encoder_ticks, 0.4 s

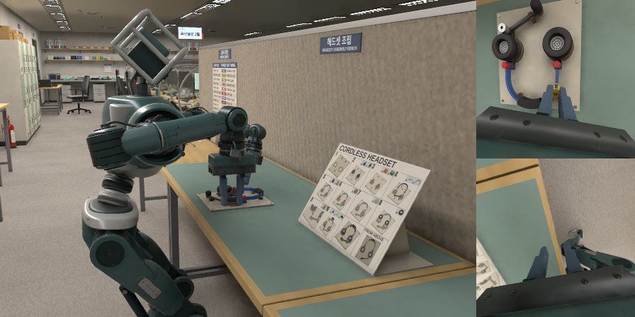R joints 84 122 -71 134 -78 98 -77, 197 -451 183, 0 0 -100, -100 -2 0, 30. L joints 83 40 -92 87 -74 86 -149, 451 165 58, -30 -21 -93, 20 94 -27, 12. Torso joints 328. Base. Camera -121 -1472 517, 30 93 -21, 95 -31 0
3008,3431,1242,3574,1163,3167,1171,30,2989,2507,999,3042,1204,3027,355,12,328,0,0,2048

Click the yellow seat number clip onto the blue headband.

3007,3432,1239,3574,1161,3165,1171,30,2982,2504,1004,3040,1197,3028,353,0,329,0,0,2048
